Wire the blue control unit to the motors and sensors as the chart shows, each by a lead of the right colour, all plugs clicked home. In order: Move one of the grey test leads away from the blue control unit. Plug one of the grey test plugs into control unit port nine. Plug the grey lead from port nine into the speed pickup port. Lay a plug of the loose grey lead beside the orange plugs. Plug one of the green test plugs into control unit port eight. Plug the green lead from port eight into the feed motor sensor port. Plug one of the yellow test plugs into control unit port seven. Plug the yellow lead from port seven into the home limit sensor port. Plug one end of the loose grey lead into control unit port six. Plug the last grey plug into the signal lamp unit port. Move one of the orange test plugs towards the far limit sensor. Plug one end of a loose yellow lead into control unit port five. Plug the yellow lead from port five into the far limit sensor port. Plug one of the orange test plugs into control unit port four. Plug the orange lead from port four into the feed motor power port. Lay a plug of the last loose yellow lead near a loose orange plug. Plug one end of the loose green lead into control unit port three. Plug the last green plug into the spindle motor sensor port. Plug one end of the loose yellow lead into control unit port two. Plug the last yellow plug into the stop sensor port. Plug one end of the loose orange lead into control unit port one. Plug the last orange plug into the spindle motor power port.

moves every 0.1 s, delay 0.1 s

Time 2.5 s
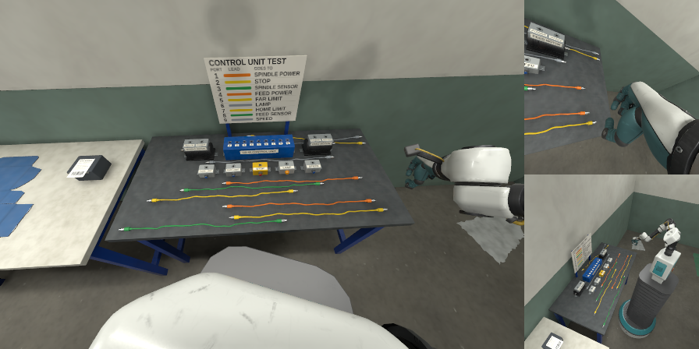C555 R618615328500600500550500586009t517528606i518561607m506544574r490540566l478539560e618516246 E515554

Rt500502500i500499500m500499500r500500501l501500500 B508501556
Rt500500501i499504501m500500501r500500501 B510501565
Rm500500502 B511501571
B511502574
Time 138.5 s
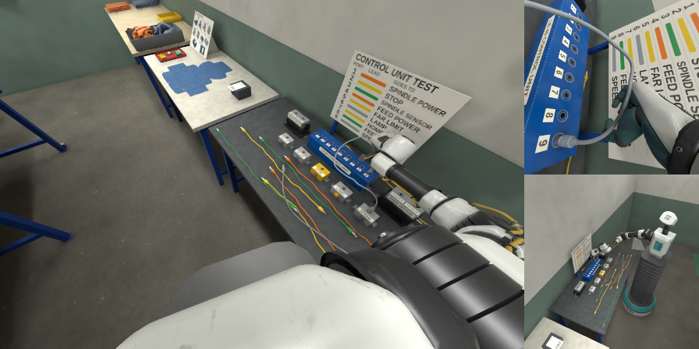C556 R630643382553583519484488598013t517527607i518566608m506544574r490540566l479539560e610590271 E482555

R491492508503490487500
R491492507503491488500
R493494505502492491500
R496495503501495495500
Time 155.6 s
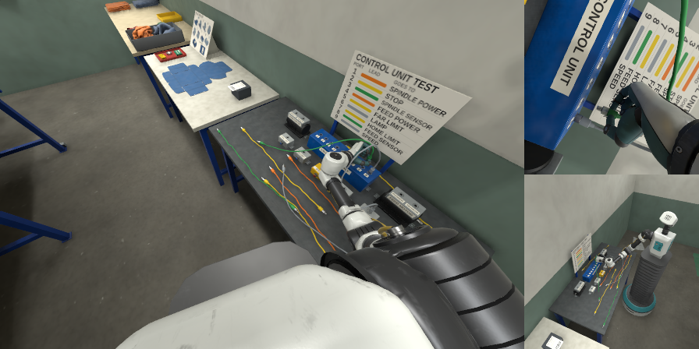C556 R620645372595523482519498598002t518534606i519558609m507545563r490542556l478542551e573621278 E482555

R499507499501500500500
hold
hold
R500498499
hold
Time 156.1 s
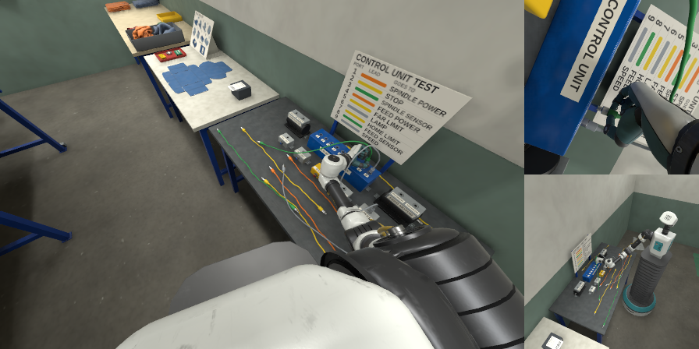C556 R621648372596523482519497598002t518534606i519558609m507545563r490542556l478542551e572621279 E482555

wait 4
R499498499
hold
hold
R499498499
hold
hold
R499501499500500501500
R500504499501500502500
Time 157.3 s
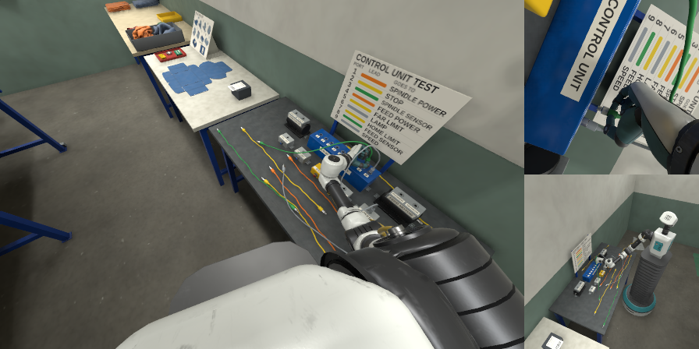C556 R620649372595524482519497598002t518534606i519558609m507545563r490542556l478542551e572621279 E482555

R500505499
R500505499
R499504499500500501500
R499503499
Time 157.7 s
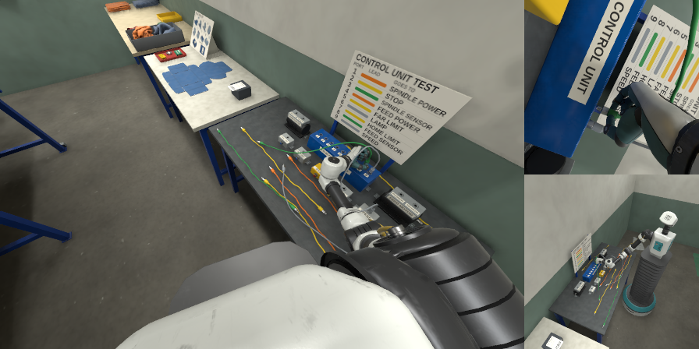C556 R621652372595526482519497598002t518534606i519558609m507545563r490542556l478542551e571621279 E482555

R499502499
R499502499
hold
hold
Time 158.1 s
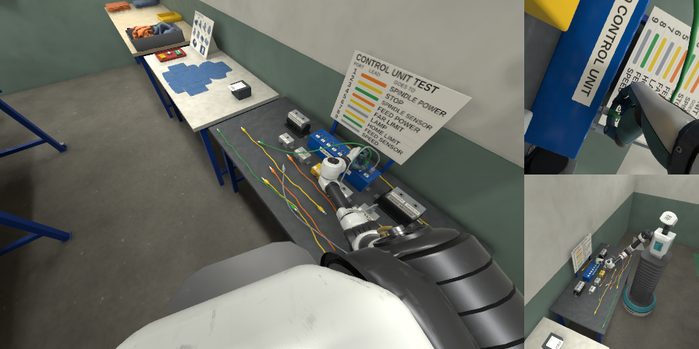C556 R621653372595526482519497598002t518534606i519558609m507545563r490542556l478542551e571621279 E482555

R500500499
hold
hold
R499501499500500499500
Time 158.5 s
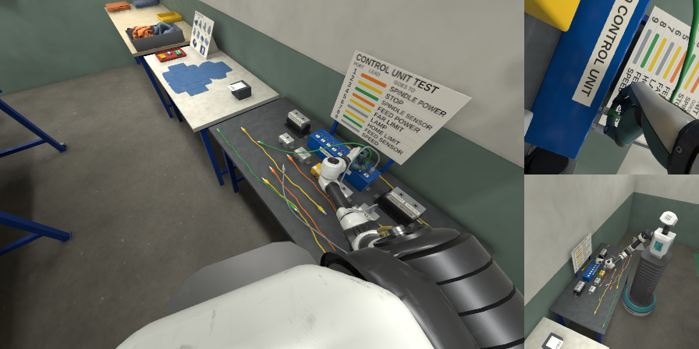C556 R621653372595526482519497598002t517534606i519558609m507545563r490542556l478542551e571621280 E482555

R499503499
R499506498500500499500
R499508498501500499500
R499510498502500500500
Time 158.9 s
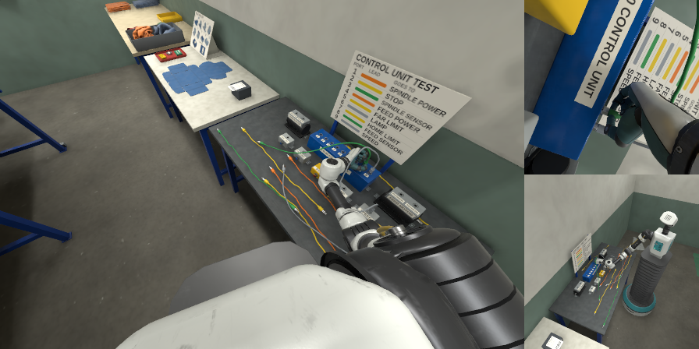C556 R621654372595524482519496598002t517534606i518558609m507545563r490542556l478542551e570621280 E482555

R499512497503500500500
R500515497502500500500
R500517497501500500500
R500514497
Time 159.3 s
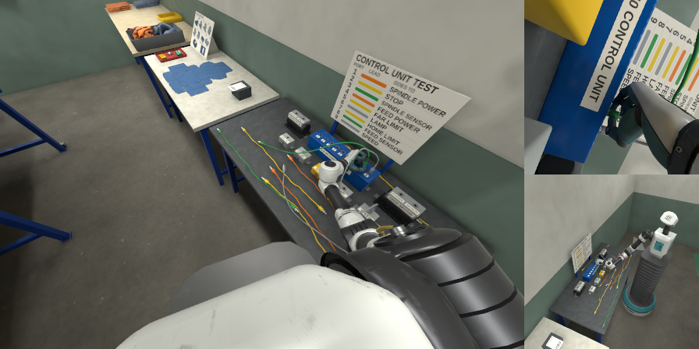C555 R621656373596524483519490598002t514535606i518558609m507545563r490542556l478542551e570621282 E482555

R499512497
R500508497
R500505498497500501500
R500501498495500501500
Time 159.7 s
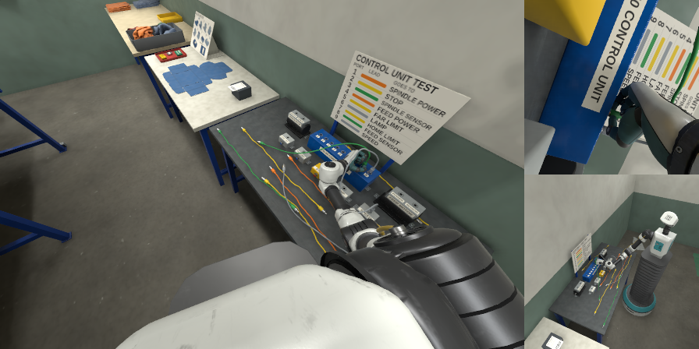C556 R621656372595525484519491598002t514535606i518558609m507545563r490542556l478542551e570621281 E482555

R499498498495500501500
R499497499496500500500
R499496499497500500500
hold
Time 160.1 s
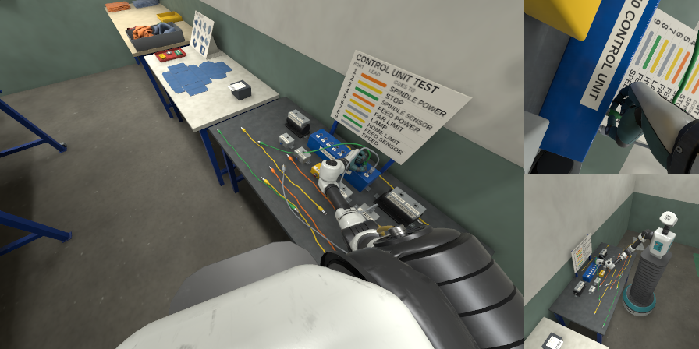C556 R620655372595525482519496598002t516534606i519558609m507545563r490542556l478542551e570621280 E482555

hold
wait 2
R499497498
R499496498
hold
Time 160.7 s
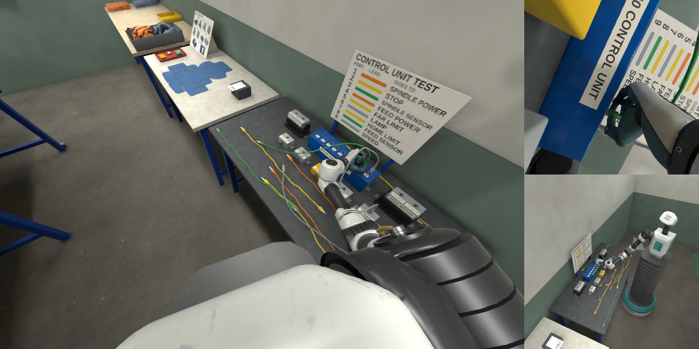C556 R620655371595525482519497598002t516534606i519558609m507545563r490542556l478542551e570621279 E482555

hold
Rt503521486i505478484r500501500
R498497498t501510495i502490495
R493494499t500499500i500501500r500499500
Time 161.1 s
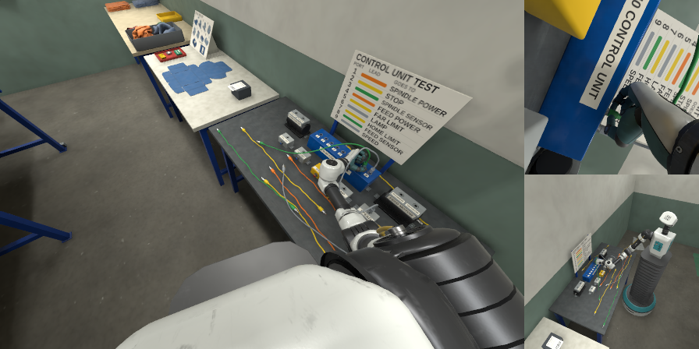C556 R620655371595525482519497598002t517534606i519558609m507545563r490542556l478542551e570621279 E482555

R486492500r500499500
R479488502t499496500i499502499
R477485503t500495500i500504499
R482476503t499486501i498516499m500499505r500500503l500499504
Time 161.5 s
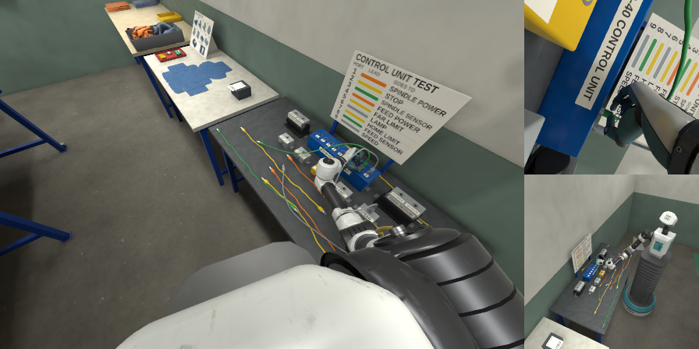C556 R614652372595525482519497598006t516532606i518560609m507545563r490542556l478542551e566623280 E482555

R489468502t498483508i497524509m500500506r500499504l500499503
R495460500t497480513i497519511m500500506r500499507l501498505
R497455499m500500506l500500503
R497456500500500501500t500493504i500504503m500499505r500499505l500500503
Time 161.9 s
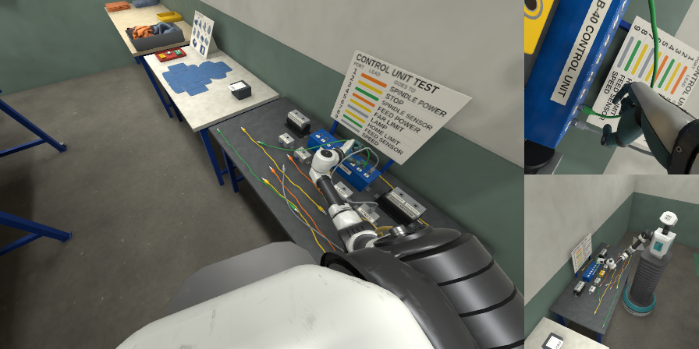C556 R610638373595525482519497598038t514511617i515584618m507544569r490541562l478540555e569622279 E482555

R494461501501501503500t501498501i500502501r500500502l500500502
R486476503503502507500m500500502r500500502
R479491505505503511500l501500501
R473502507506504515500l501500501
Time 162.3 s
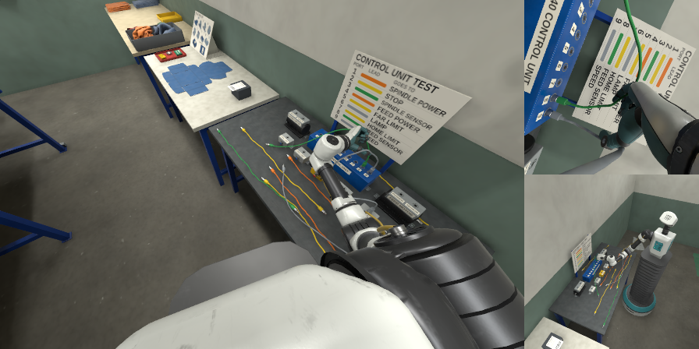C556 R606626374593533482521496598043t515507620i515586620m507543574r490540565l478540558e567621283 E482555

R471508507507504517500i499501500
R470511507507504518500l500499501
R470510507508504517500
R469510507508504517500
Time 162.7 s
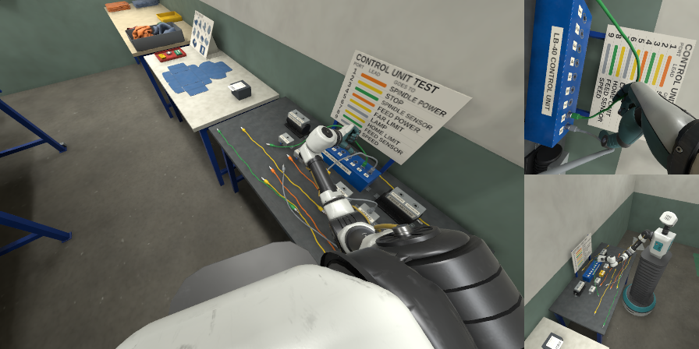C556 R596630377582553481527493596043t515507620i515587620m507543574r490540566l479540559e561621286 E482555

R470510507507504517500
R471511507507504518500
R472512506507504518500
R472512506507504518500
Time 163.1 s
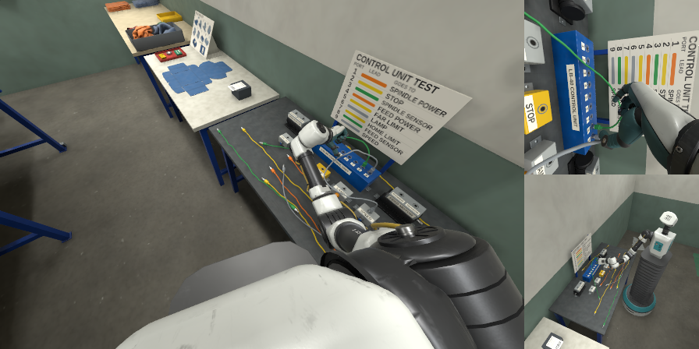C556 R583636381565574483535490593044t515507620i514587620m507543574r490540566l478539559e554621290 E482555

R472512506507504517500
R472512505507504517500
R472512505507504518500
R472511506508504518500
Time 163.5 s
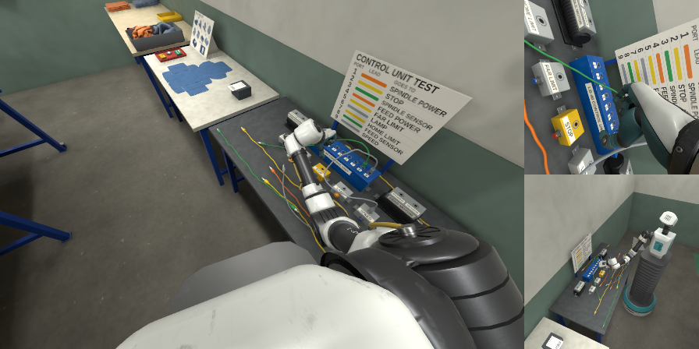C556 R571643384543589489543491590044t515507620i514587620m507543574r490540566l478539559e549621290 E482555

R472511506508504517500
R472512505507503517500
R473513505507503518500
R473513506507504518500
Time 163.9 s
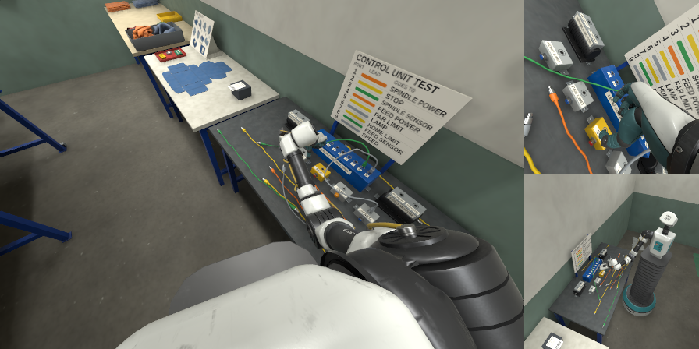C556 R558649387519598497550493586044t515507620i514587620m507543574r490540566l478539559e546622290 E482555

R472513505507504518500
R472513505507504517500
R472514505507504517500
R472514505507504517500
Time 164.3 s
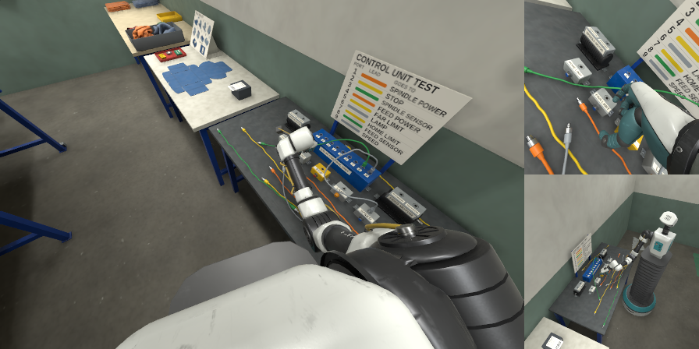C556 R544656391490599509557499582044t515507620i514587620m507543574r490540566l478539559e543624287 E482555

R473514505507504517500t500502497i500495494
R477511504507504515500t501511487i502488487
R481509503506503512500t501511488i502489489
R489504501503501507500t502509491i502491494
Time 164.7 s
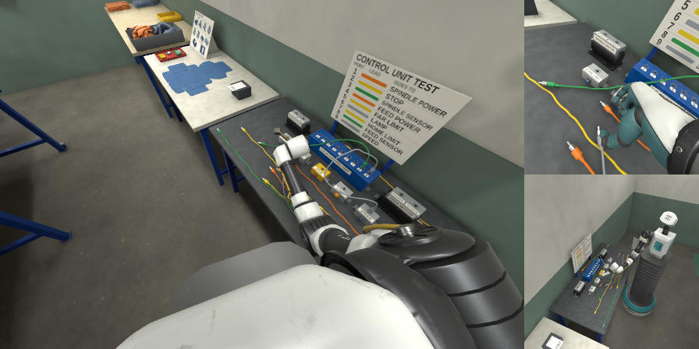C556 R533662394468593520561504579031t516515612i516577611m507543574r490540566l478539559e541625284 E482555

R496500500t501508497i501494499
Rt501504499i501495500
R500498499i500495500
hold
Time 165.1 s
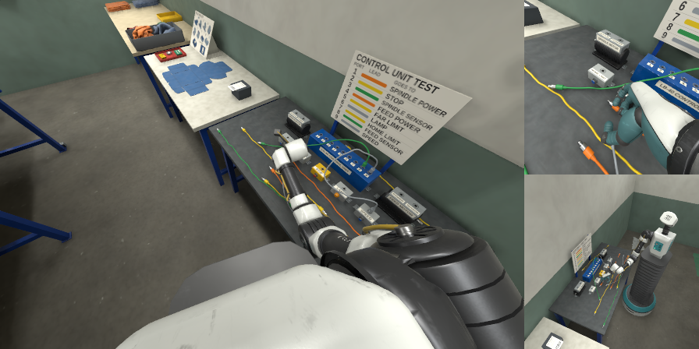C556 R531663395465591521561506579019t517523607i517570608m507543574r490540566l478539559e541625284 E482555

Rt500501500
Rt500503500
R500499499t500501500
Rt500502499i501497499m500500499r500500499
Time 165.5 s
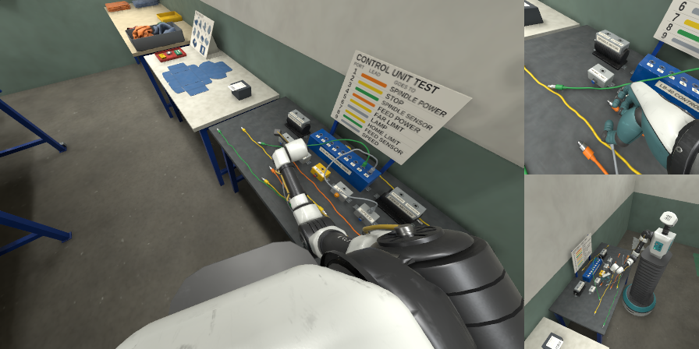C556 R531663394465591521561506579016t517525606i517567608m507543574r490540566l478539559e541625284 E482555

Rt500502500i500500499m499500500r500499500
Rt500503499i500498499m500500499r500500499
Rt500501500i499502500m500500501r500500501
Ri500501501 B502501500
B509502500
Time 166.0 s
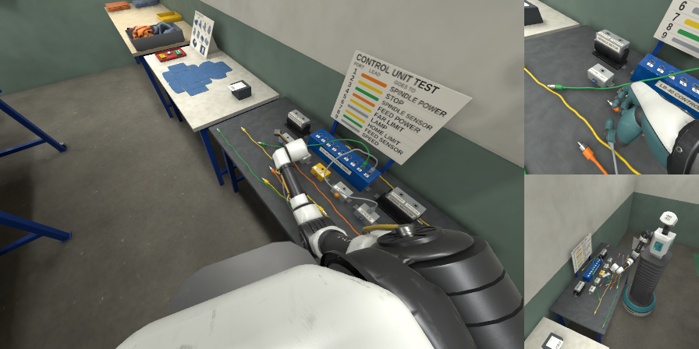C556 R531663394465591521561506579012t517527606i517566607m506543574r490540566l478539559e541625284 E482555

B518505501
B528507501
B536509502
B541510502
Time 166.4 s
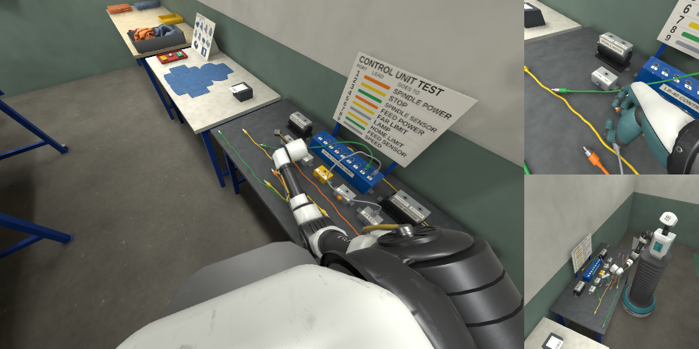C555 R530662395465591521561505579013t517527606i517567608m506543575r490540566l478539559e540625286 E481555

B544512502
R500499499 B545512502
B543511502
B538510502
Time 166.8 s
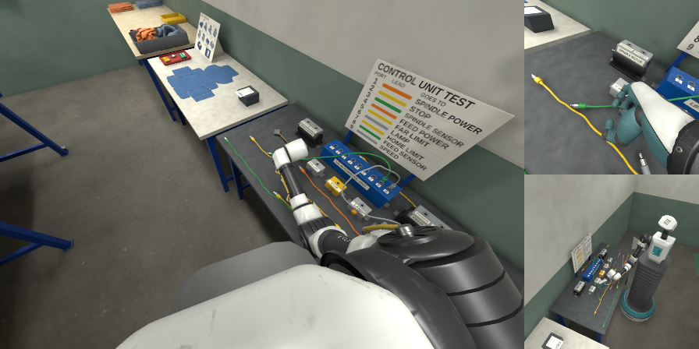C556 R531663394465591521561506579013t517527606i517567608m506543575r490540566l478539559e540625286 E482555

B532508501
B525506501
B515504501
hold
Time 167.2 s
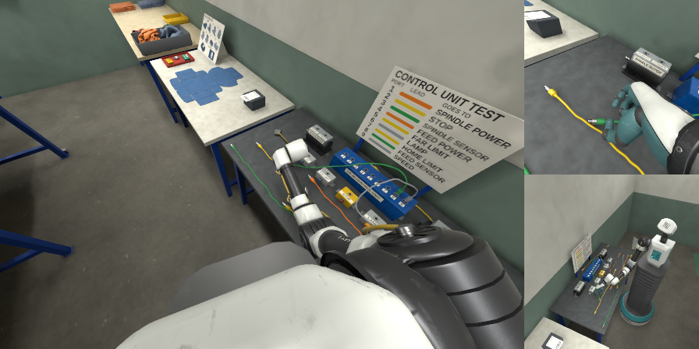C556 R532663394465591521561506579013t517527606i517567608m506543575r490540566l478539559e542625283 E482555

hold
hold
hold
hold
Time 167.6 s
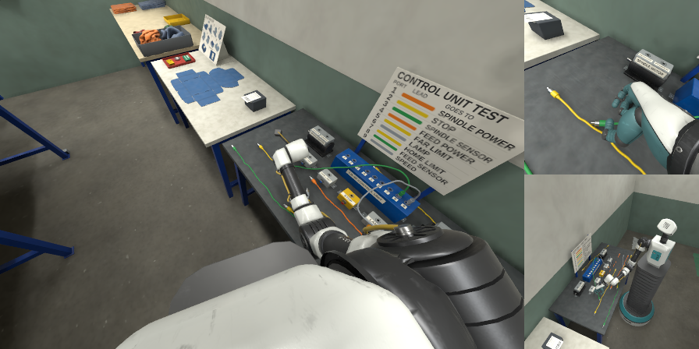C556 R531663394465591521561505579013t517527606i517567608m506543575r490540566l478539559e541625284 E482555

hold
hold
hold
hold
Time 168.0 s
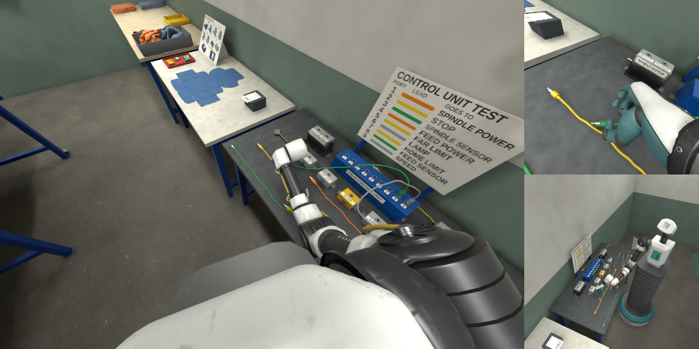C556 R531663395465591521561506579013t517527606i517567608m506543575r490540566l478539559e541625284 E482555

R500500498
R500510499
R500520499
R500524499
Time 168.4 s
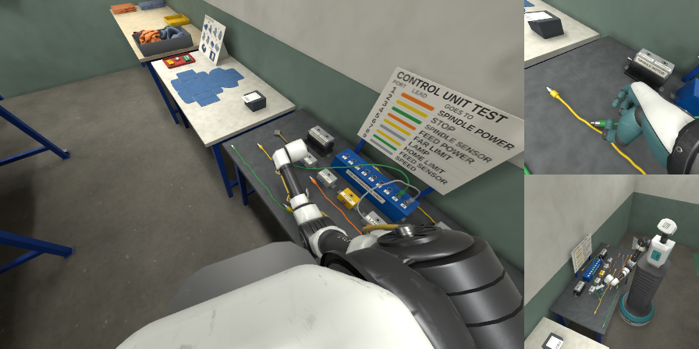C556 R531666395465591521561506579013t517527606i517567608m506543575r490540566l478539559e541625284 E482555

R500521499
R499513499
hold
hold
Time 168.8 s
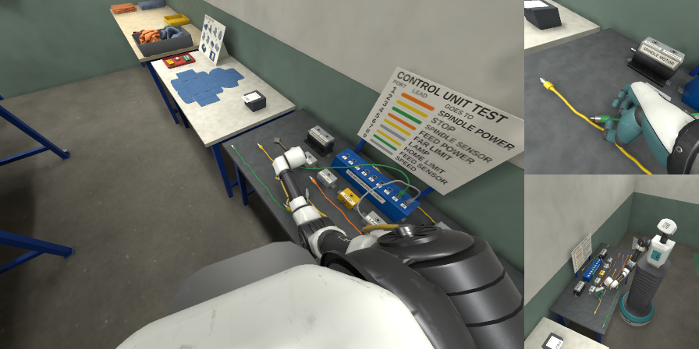C556 R531674394465591521561506579013t517527606i517567608m506543575r490540566l478539559e540625284 E482555

hold
hold
R498500500501495500500
R496501500501489500500t500503499i500496498m500500499r500500499
R496503500500484500500t501501500i500499499
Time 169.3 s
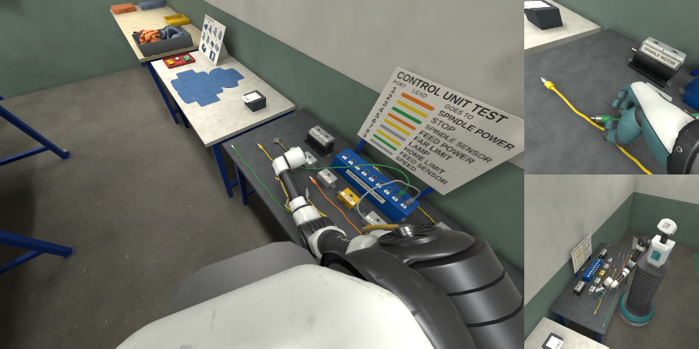C556 R531674395464591521559505580013t517527606i517567608m506543575r490540566l478539559e541625284 E482555

R495503500500483500500t501504499i501496498m500500498r500500499l501500499
R495505500500485500500t500499501i500501501m500500501r500500501l501500500
R496507500500488500500t500503500i500497500m500500499r500500499
R498510499500493500500t500499501i500501501m500500501r500500501l500500501
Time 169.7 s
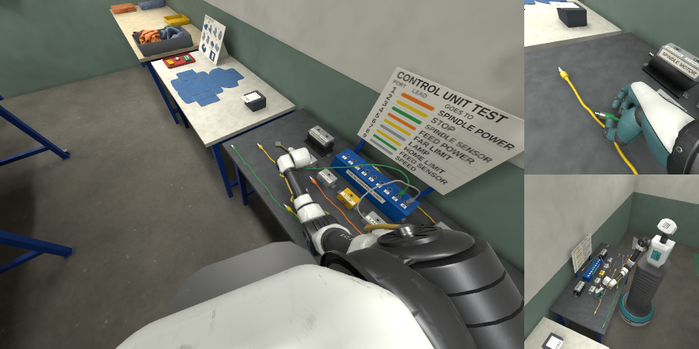C556 R529677395460591511538505592010t518529606i518564607m506543574r490540566l479539559e544624287 E482555

R499510499i500501501
R499509499
R499506499
R499503499
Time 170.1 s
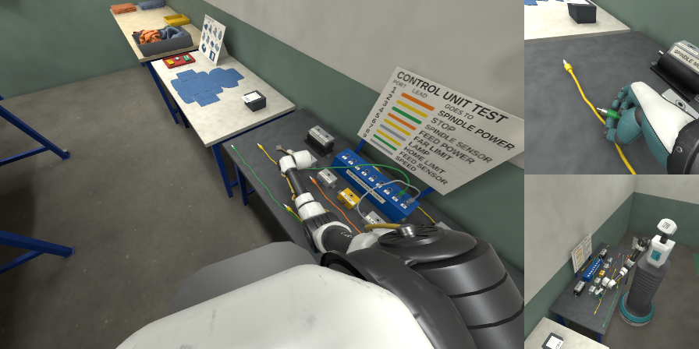C556 R528682395460591509534505594011t518529606i518565608m506543574r490540567l479539560e544623288 E482555

Rr500500499
hold
Rt499505501i500495500
hold
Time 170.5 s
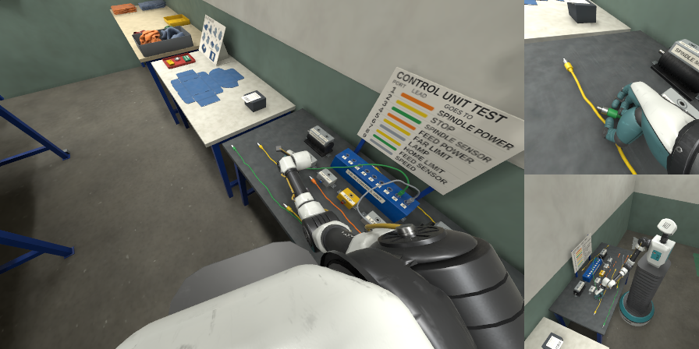C556 R528682395460591510534505594011t518529606i518565608m506543574r490540566l479539560e544623288 E482555

Rt500502500i501495500
Rt500499500i501495500
R500502499i501495500
Rt500500499i500499499
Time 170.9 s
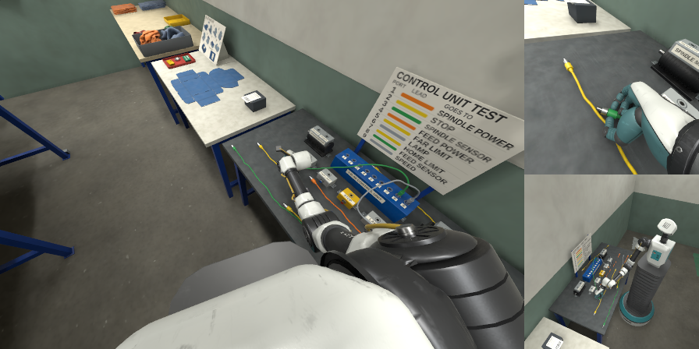C556 R528682395460591510534505594007t518530607i519559608m506543574r490540566l479539560e544623288 E482555

Rt500511496i501491495m500500498r500500499l500500499
Rt501521490i503483488m500500497r500500497l501500497
Rt502526486i505479484m500500497
Ri505479485m500500497r500500497l501501497
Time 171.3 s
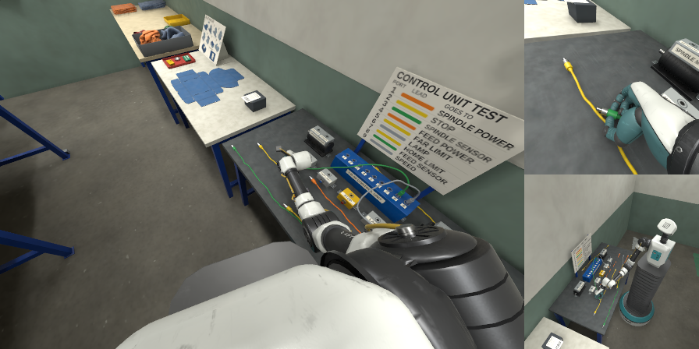C556 R528682395460591510534505594003t518532606i519557607m506543572r490540565l479539558e544623288 E482555

Rm500500497r500500497l501500497
Rt502524485i505478484m500500497r500500497l500500498
Rt502524485m500500497r500500497l500500498
hold
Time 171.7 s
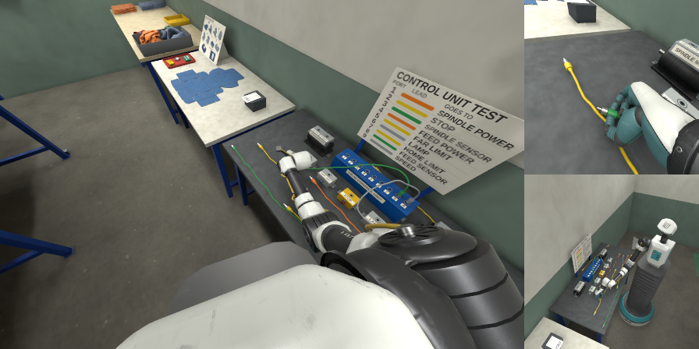C556 R528682395460591510534505594002t518533606i518557608m507543568r490540560l479539555e544623288 E482555

Rt502524484i505477483m500500497r500501497l500501498
R499499499
R499498499
R499496499i505476482m500501498r500501499l500501499
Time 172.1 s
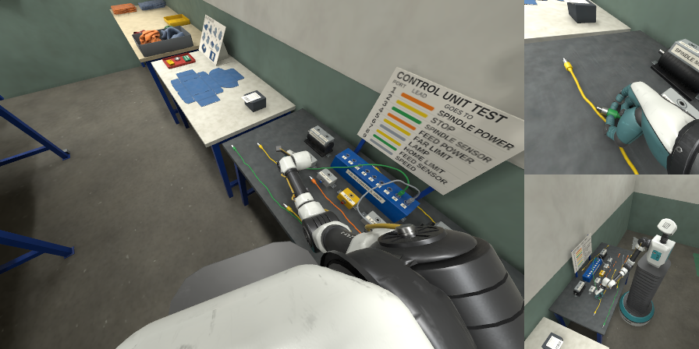C556 R528682395460591510534505594002t518534606i519558608m507543565r490541557l479540552e544623288 E482555

R499493499
R500491499
R500489499t503524484m500501499r499501499l500501499
R499490499
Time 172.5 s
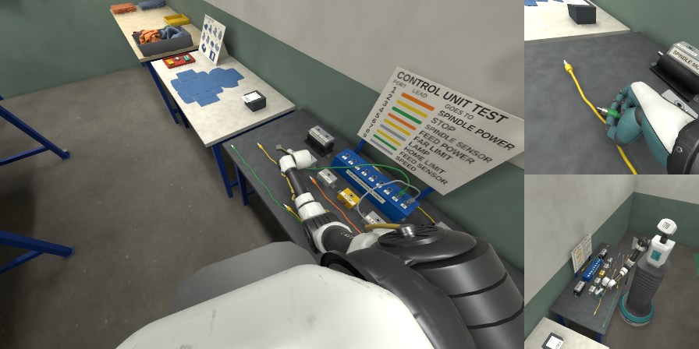C556 R528680395460591509534505594002t518534606i519558608m507544563r490541557l478541552e544623287 E482555

R499491499
hold
hold
hold
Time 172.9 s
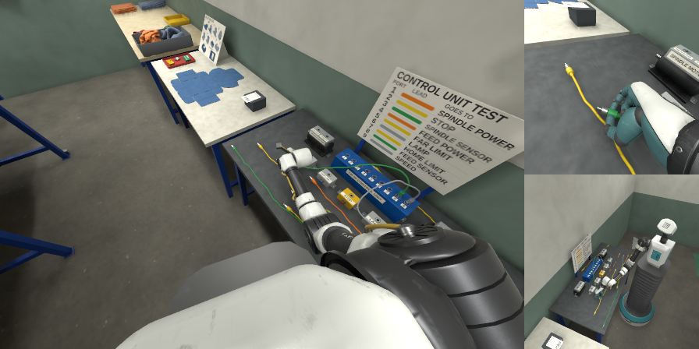C556 R528678395460591509534505594003t518534606i519558608m507545563r490542556l478542551e544624287 E482555

R504493498
R508487496
R512482495
R514479494501499499500
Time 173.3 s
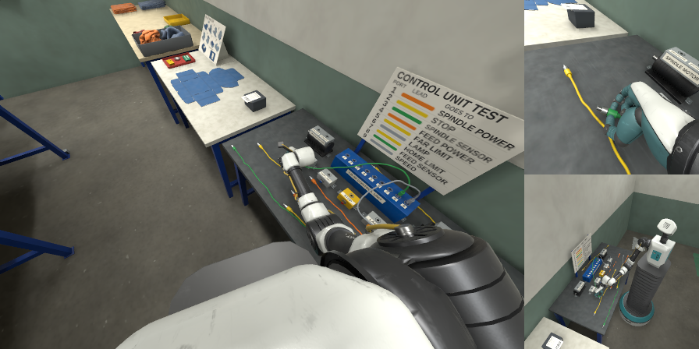C556 R531674394460591510534505594003t518534606i519558608m507545563r490542556l478542551e548624285 E482555

R513476496503497497500
R510476498504494494500
R507474501507491492500
R505473503508489490500
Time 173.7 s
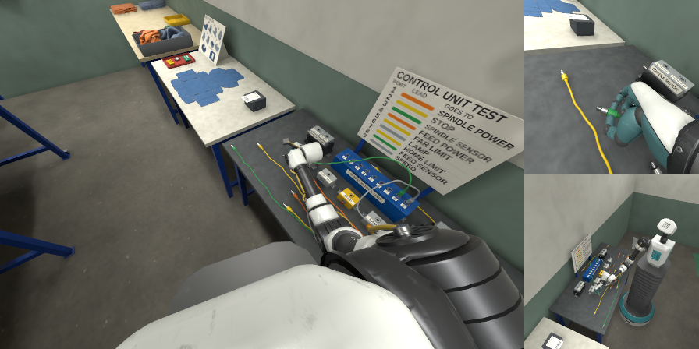C556 R536664393466593513527497596003t518534606i519558608m507545563r490542556l478542551e553624283 E482555

R504473504509488489500
R504473504510488489500
R504474503510488489500
R504474503510489489500
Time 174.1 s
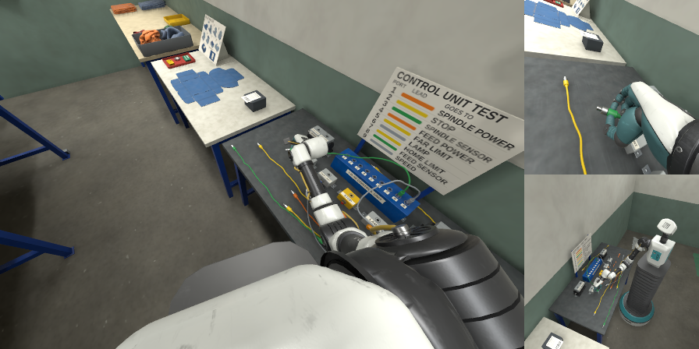C556 R539654395479596521508481598003t518534606i519558608m507545563r490542556l478542551e556624282 E482555

R504473504509489488500
R504474504509488488500
R503474504509488489500
R504474503510488490500
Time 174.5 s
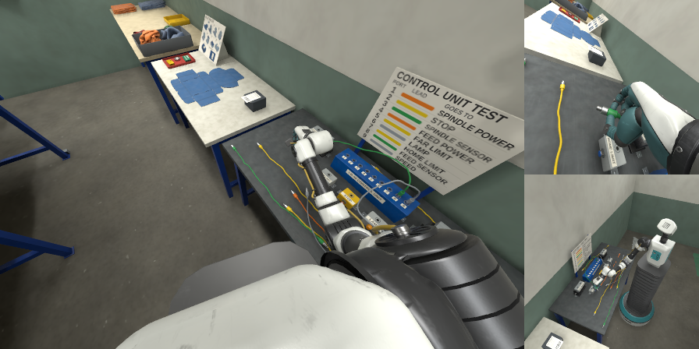C556 R541643398491595531487468594003t518534606i519558608m507545563r490542556l478542551e560623283 E482555

R504473503510488489500
R504474503509488489500
R504474503509488489500
R504475503510488489500
